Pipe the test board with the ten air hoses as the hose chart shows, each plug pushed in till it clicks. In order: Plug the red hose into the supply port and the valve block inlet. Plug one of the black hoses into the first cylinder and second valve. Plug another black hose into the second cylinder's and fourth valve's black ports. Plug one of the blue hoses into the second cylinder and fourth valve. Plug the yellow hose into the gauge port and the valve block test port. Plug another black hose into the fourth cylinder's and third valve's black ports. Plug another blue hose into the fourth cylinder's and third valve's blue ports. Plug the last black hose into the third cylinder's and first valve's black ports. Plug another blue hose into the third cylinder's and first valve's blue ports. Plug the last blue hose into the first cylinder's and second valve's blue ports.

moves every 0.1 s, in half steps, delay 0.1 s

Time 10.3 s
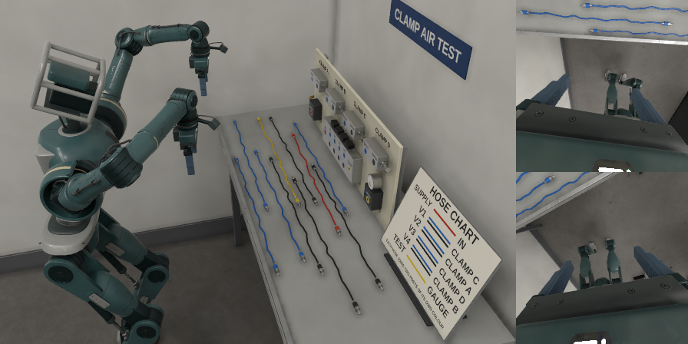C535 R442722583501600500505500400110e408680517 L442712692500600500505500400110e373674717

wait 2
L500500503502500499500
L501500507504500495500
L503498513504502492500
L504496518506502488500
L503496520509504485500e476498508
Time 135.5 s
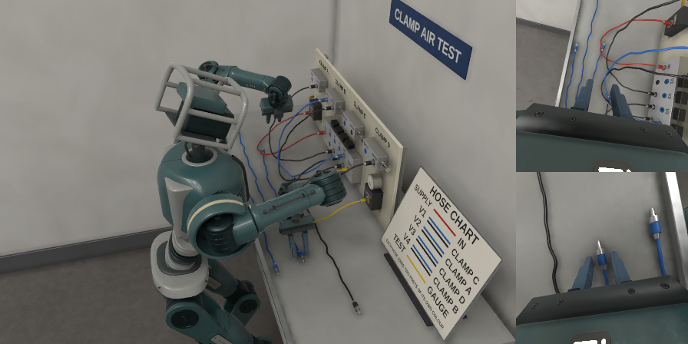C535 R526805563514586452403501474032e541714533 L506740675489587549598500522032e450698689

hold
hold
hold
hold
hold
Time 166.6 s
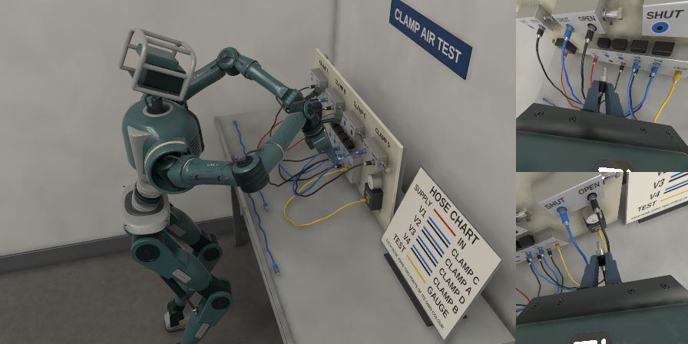C535 R556736604551586505510500401014e488703537 L542744679535572560532551420013e469688695

R503488543502482499500 L515594519505518506500
R503492536502486499500 L515590526502514503500
R503496520500492500500 L515586539500508503500
R501498507500496500500 L515582549
L515574552e511552534
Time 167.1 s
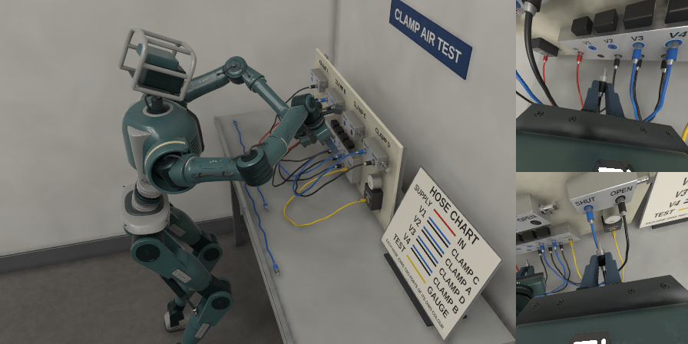C535 R557734613550586512522500403014e491702543 L546770687539572557520554418013e474699701

R500500500 L515566549e508554537
L516560546e506554533
L514552540e505550526
L511540530
L508526519
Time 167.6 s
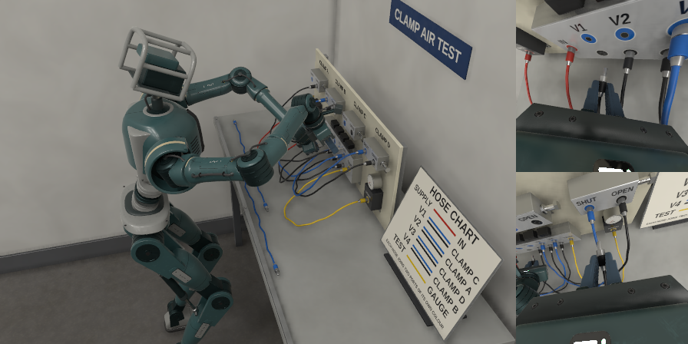C535 R557733613551585512523500403014e491702543 L550787700539572557520554418013e476714710

L505512509
L501504504
hold
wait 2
L501498502
L512492509501502502500
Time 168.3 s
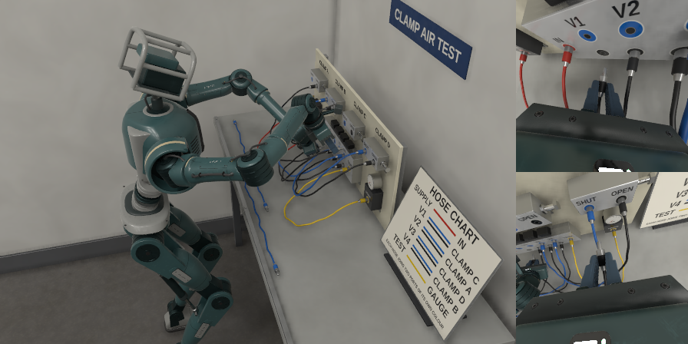C535 R557734613551585512523500403014e491702543 L551789702539572557520554418013e476716711

L522488518
L522492516
L517500509
L515502506
L512502506
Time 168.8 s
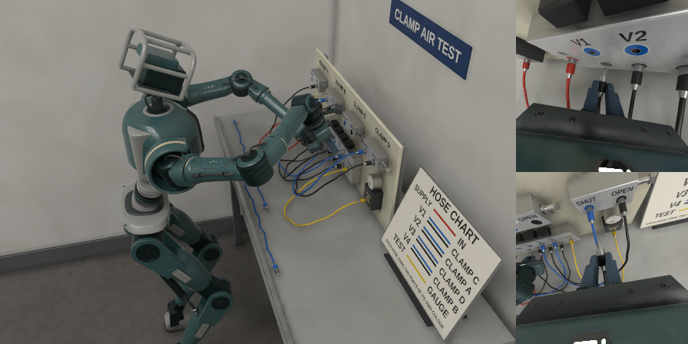C535 R557734613551585512523500403014e491702543 L555788705539572557519555418013e476717710

L514500505
L512500503
hold
L505502504
hold
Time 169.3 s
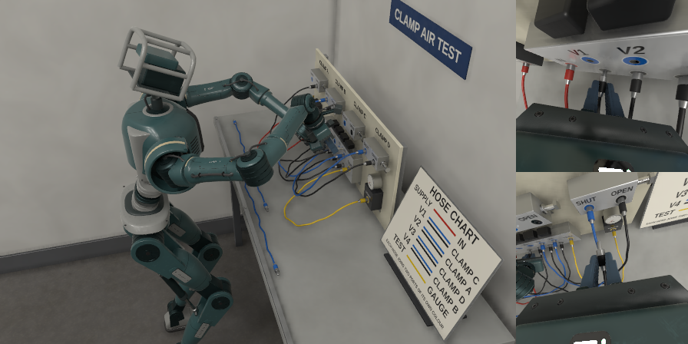C535 R557733613551585512523500403014e491702543 L558788706539572557519555419013e477719708

hold
L514502505
L521502507
L522502506
L526502508
L525502509
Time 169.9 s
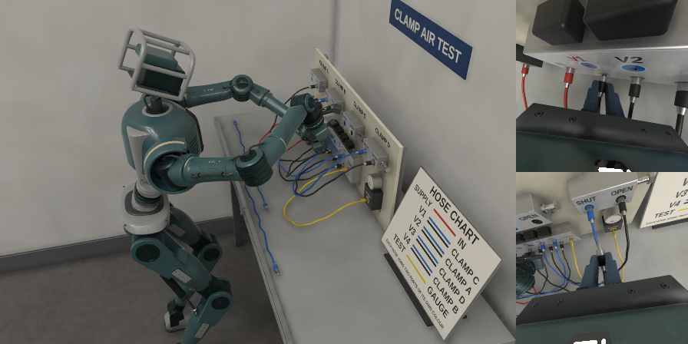C535 R556733613551585512523500403014e491702543 L560788706538572558519555419013e477721706

hold
hold
L505502504
L496502501
L493502501
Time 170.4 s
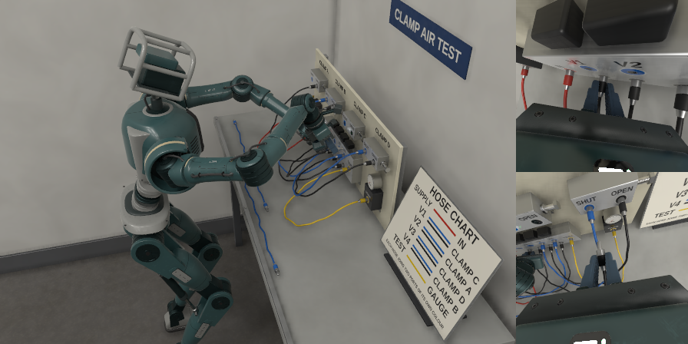C535 R557734613551585512523500403014e491702543 L560788706538572558519555419013e477721706

hold
hold
L494502499498498501515
hold
L497500500
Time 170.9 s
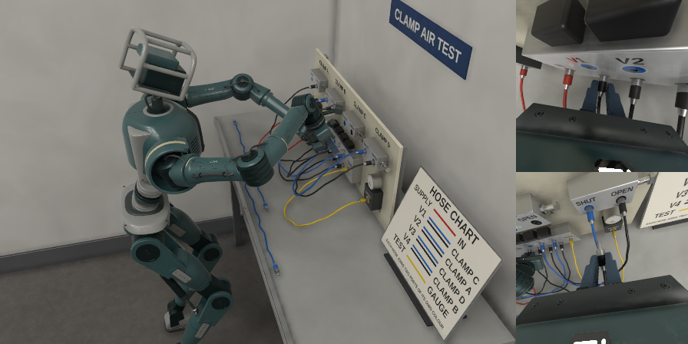C535 R557734613551585512523500403014e491702543 L559788706539572557519554418020e477720708

hold
hold
L500500500
L502498499
L499490493
L495482486
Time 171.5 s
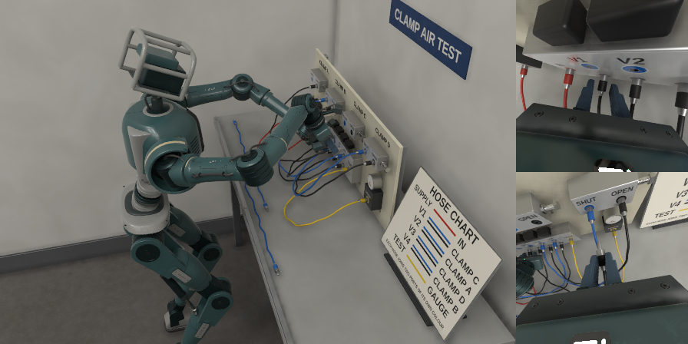C535 R557734613551585512523500403014e491702543 L559788706539572557519554418028e477720708

L483466475
L470456462
L462444454
L457436448
L459430444
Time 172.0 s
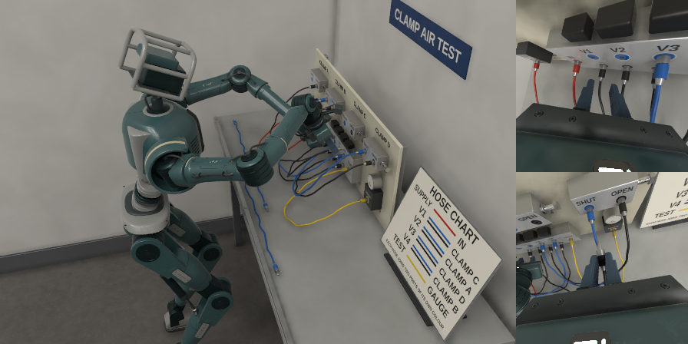C535 R557734613551585512523500403014e491702543 L552776696539572557519554418028e476712708

L465426446
R499500506 L474420457
R499500511 L481414469
R496502518 L491408485
R496502524 L498406497
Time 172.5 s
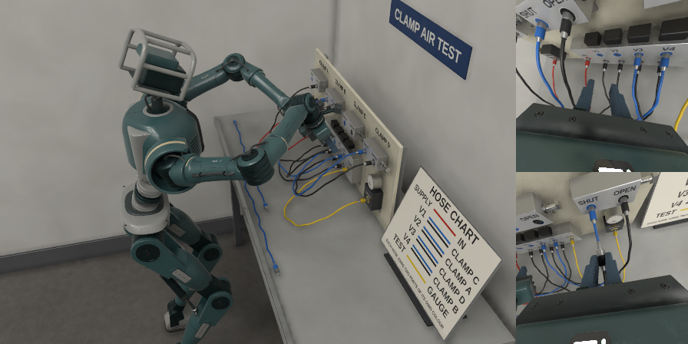C535 R556734614551585512523500403014e492701544 L545754684539572557519554418028e472698705

R496504531 L496416505494500499500
R495504536 L490436510489500499500
R495504549 L484466518479500496500
R494504558 L478490524469500493500
R492506565e514486550 L477502528467500493500
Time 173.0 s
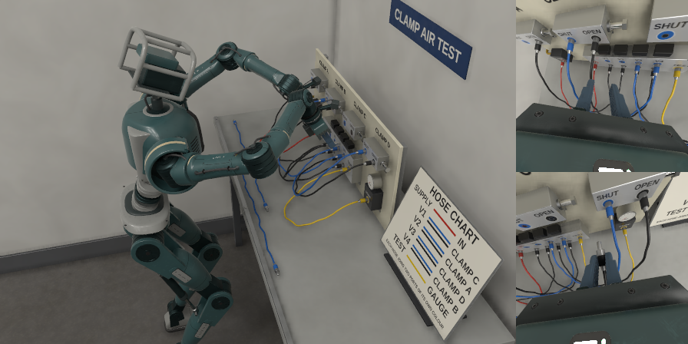C535 R555735625550585512522500403014e495700551 L542737687541578548520543412028e467689711

R492506565 L475504527465500494500
R492506567 L473504524464500493500
R493508572 L474502525465500494500
R497510571 L476502524468500495500
R506512563 L479502519474500495500
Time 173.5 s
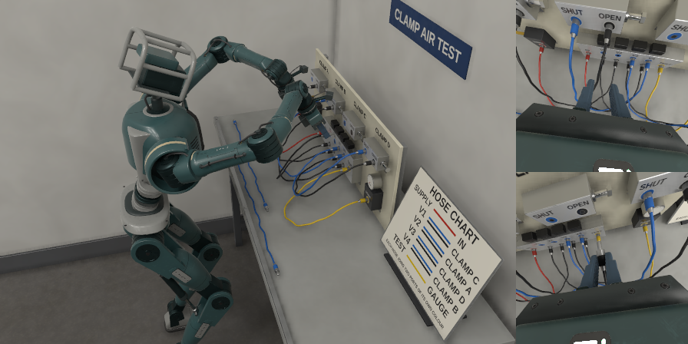C535 R553737644550586512523500403014e499698566 L535737694547586520522511403028e457691733

R527516545 L489502511483500498500
R545520526 L496500505492500499500
R544520514
R532512508
R515504503
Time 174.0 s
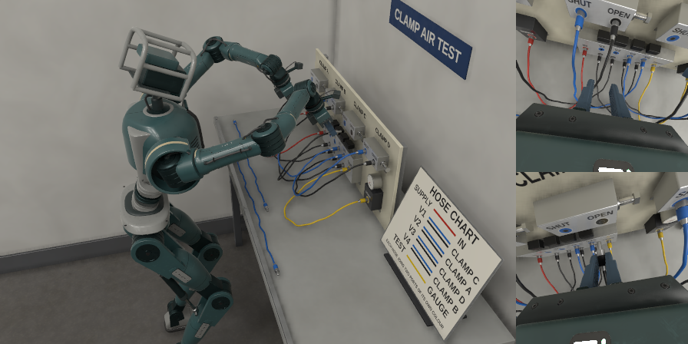C535 R561741653550586512523500403014e501701579 L532738696549587511522499402028e451694741

R506502501
hold
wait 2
R502498499
R514496492498500501500
R527494486500500503500
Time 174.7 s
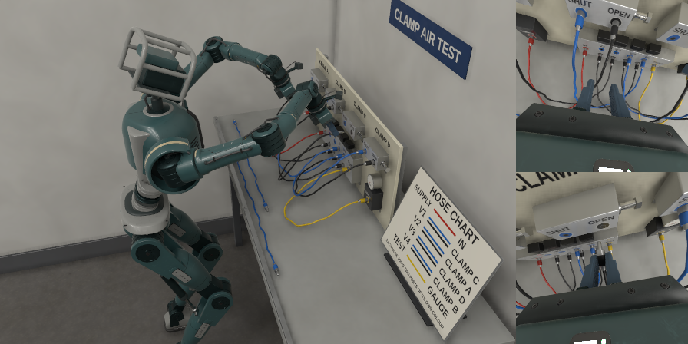C535 R563742653551585512523500403014e501702580 L532738696549587511522500402028e451694741

R528498491
R522502498
R514504502
R512504503
R514502502
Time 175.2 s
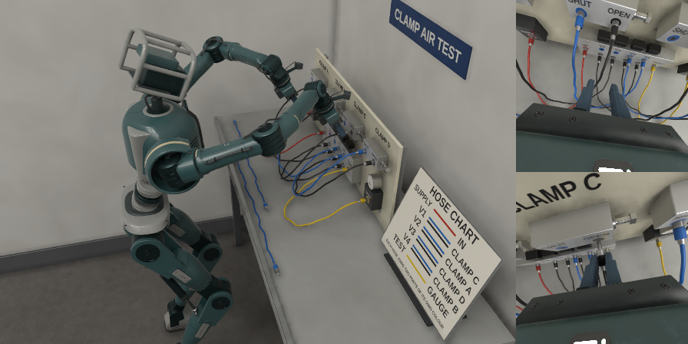C535 R569742652549586512523500403014e502703582 L532738696549587511522500402028e451694741

R512500503
R510500503
hold
hold
R512500503
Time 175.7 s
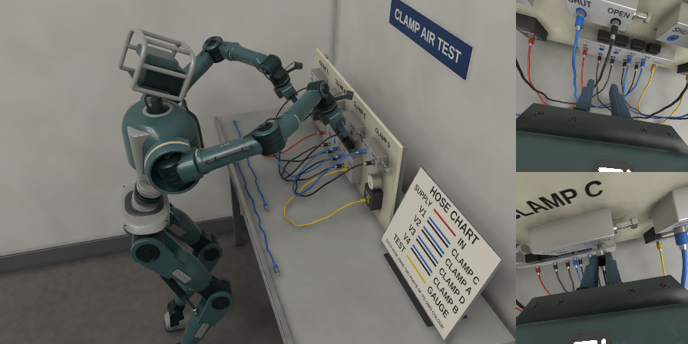C535 R571742652549587512523500403014e502704585 L532737696549587511522500402028e451694741

R521500504
R522500506
R525500506500500497500
R525500506
hold
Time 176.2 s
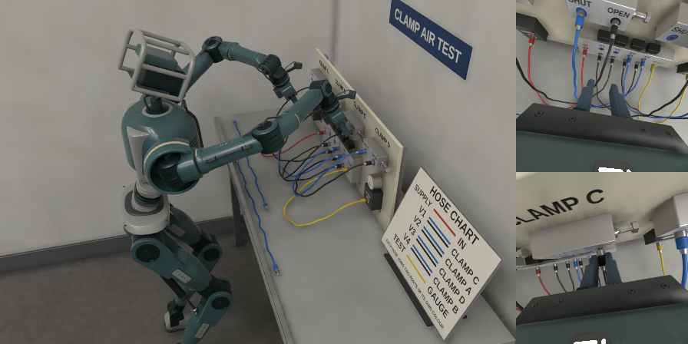C535 R573742653548587511522500403014e502705588 L532737696549586511522500402028e451694741

hold
hold
R506500501
R494500499
R492500499
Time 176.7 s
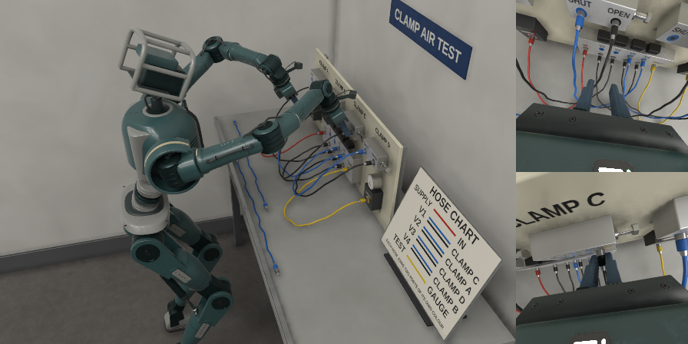C535 R573742653549587511523500403014e502705588 L532737696549587511522500402028e451694741

hold
hold
R493500501500500503514
R494500499
R497498500
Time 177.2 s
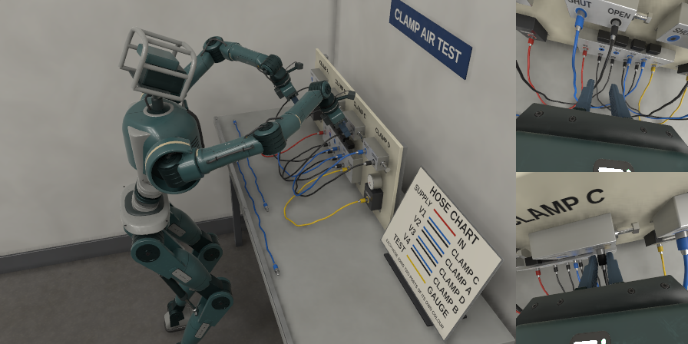C535 R573742653549586512523500403022e502705586 L533738696549587511522500402028e451694741

R502498499500500500500
hold
hold
R501498502
R500490500
R492478499
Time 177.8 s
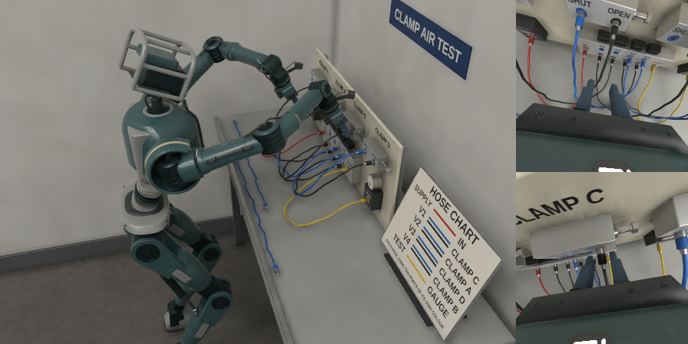C535 R573742653549586512523500403028e502704586 L532738696549587511522500402028e451694741

R478460494
R465450491500502500504 L498500501500498500504e497492500
R454456490500506500500 L490506510500494500500
R447474488500512500500 L482514522500490500500
R446502486498520501500 L469528542500480500500
